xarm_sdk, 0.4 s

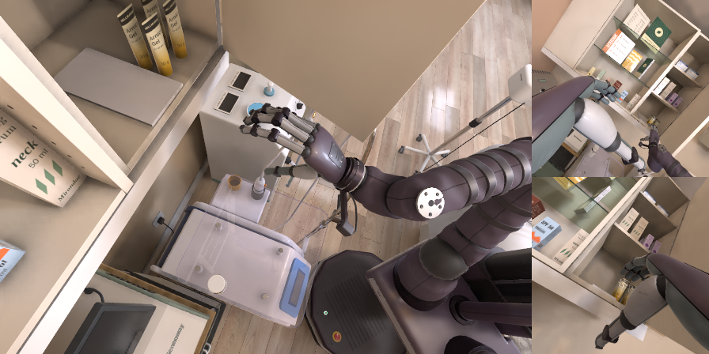R 500 -552 1351, 66 -64 -39, 28 -27 92, 114, tips 15 -25 137, 21 110 140, 4 110 140, -13 110 136, -28 111 118. L 337 76 1516, -2 -99 -11, -96 5 -26, 114, tips 15 24 137, 21 -109 141, 4 -109 141, -13 -110 136, -28 -111 118. Camera 629 -352 1745, -27 -34 -90, -91 41 11
right.set_servo_cartesian([500.4, -551.7, 1350.6, 112.7, 0.1, 46.0])
right.set_gripper_position(850)
right.move_thumb(15.2, -24.6, 137.3)
right.move_index(21.1, 109.6, 140.2)
right.move_middle(3.9, 109.7, 140.5)
right.move_ring(-12.6, 110.2, 136.2)
right.move_little(-28.1, 111.5, 117.9)
left.set_servo_cartesian([337.2, 76.2, 1516.1, -112.4, -73.5, -159.7])
left.set_gripper_position(850)
left.move_thumb(15.0, 24.4, 137.4)
left.move_index(21.1, -109.3, 140.6)
left.move_middle(4.0, -109.3, 140.5)
left.move_ring(-12.6, -110.0, 135.9)
left.move_little(-28.0, -111.1, 118.1)

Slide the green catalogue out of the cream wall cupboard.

right.set_servo_cartesian([566.6, -629.9, 1322.5, 111.2, 0.0, 46.0])
right.move_thumb(15.0, -23.9, 137.0)
right.move_middle(3.9, 109.7, 140.9)
right.move_ring(-12.6, 110.2, 136.4)
right.move_little(-28.0, 111.6, 118.0)
left.set_servo_cartesian([337.7, 75.9, 1516.0, -112.5, -73.5, -159.7])
